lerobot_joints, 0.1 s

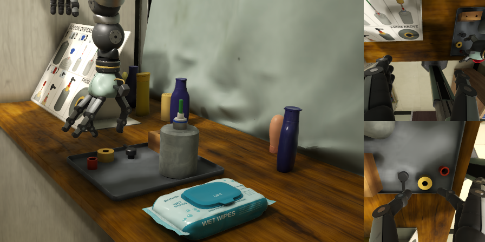R joints 106 5 -127 106 -52 7 -3, 444 -10 89, 0 0 -100, -98 -19 0, 54, tips 0 -37 145, 23 99 132, 0 35 147, -23 102 129. L joints -27 136 49 125 -73 38 -109, 419 247 374, 0 0 -100, 0 -100 0, 126, tips 0 76 145, 23 -74 147, 0 -74 147, -23 -74 147. Torso joints 798. Base. Camera 93 -951 389, 50 83 -26, 86 -51 5
{"right_j1.pos": 106.3, "right_j2.pos": 4.9, "right_j3.pos": -126.6, "right_j4.pos": 105.5, "right_j5.pos": -52.1, "right_j6.pos": 7.0, "right_j7.pos": -3.0, "right_grip.pos": 43, "right_thumb_x.pos": 0.0, "right_thumb_y.pos": -36.6, "right_thumb_z.pos": 144.9, "right_index_x.pos": 23.0, "right_index_y.pos": 99.2, "right_index_z.pos": 132.2, "right_middle_x.pos": 0.0, "right_middle_y.pos": 35.2, "right_middle_z.pos": 146.6, "right_ring_x.pos": -23.0, "right_ring_y.pos": 102.1, "right_ring_z.pos": 129.0, "left_j1.pos": -27.4, "left_j2.pos": 136.1, "left_j3.pos": 49.4, "left_j4.pos": 125.2, "left_j5.pos": -72.8, "left_j6.pos": 38.2, "left_j7.pos": -108.6, "left_grip.pos": 100, "left_thumb_x.pos": 0.0, "left_thumb_y.pos": 75.7, "left_thumb_z.pos": 144.9, "left_index_x.pos": 23.0, "left_index_y.pos": -74.1, "left_index_z.pos": 146.5, "left_middle_x.pos": 0.0, "left_middle_y.pos": -74.1, "left_middle_z.pos": 146.5, "left_ring_x.pos": -23.0, "left_ring_y.pos": -74.1, "left_ring_z.pos": 146.5, "t1.pos": 797.7, "forward.pos": 0.0, "left.pos": 0.0, "turn_left.pos": 0.0}

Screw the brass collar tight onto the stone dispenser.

{"right_j1.pos": 104.2, "right_j2.pos": 4.0, "right_j3.pos": -127.6, "right_j4.pos": 104.4, "right_j5.pos": -51.0, "right_j6.pos": 5.2, "right_j7.pos": -4.6, "right_grip.pos": 43, "right_thumb_x.pos": 0.0, "right_thumb_y.pos": -37.3, "right_thumb_z.pos": 144.9, "right_index_x.pos": 23.0, "right_index_y.pos": 103.5, "right_index_z.pos": 128.0, "right_middle_x.pos": 0.0, "right_middle_y.pos": 35.3, "right_middle_z.pos": 146.6, "right_ring_x.pos": -23.0, "right_ring_y.pos": 102.2, "right_ring_z.pos": 128.9, "left_j1.pos": -27.5, "left_j2.pos": 136.2, "left_j3.pos": 49.5, "left_j4.pos": 125.2, "left_j5.pos": -72.8, "left_j6.pos": 38.2, "left_j7.pos": -108.5, "left_grip.pos": 100, "left_thumb_x.pos": 0.0, "left_thumb_y.pos": 75.7, "left_thumb_z.pos": 144.9, "left_index_x.pos": 23.0, "left_index_y.pos": -74.1, "left_index_z.pos": 146.5, "left_middle_x.pos": 0.0, "left_middle_y.pos": -74.1, "left_middle_z.pos": 146.5, "left_ring_x.pos": -23.0, "left_ring_y.pos": -74.1, "left_ring_z.pos": 146.5, "t1.pos": 797.9, "forward.pos": 0.0, "left.pos": -0.1, "turn_left.pos": 0.0}
